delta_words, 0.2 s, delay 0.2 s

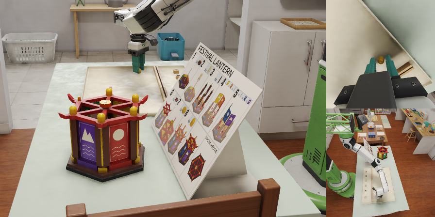R -94 533 1689, 1 100 0, 47 0 88, 31. Base. Camera 557, 1 39 92, 100 -2 0

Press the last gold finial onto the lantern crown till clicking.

R down 6 tipaway 0 close 31 B500500500
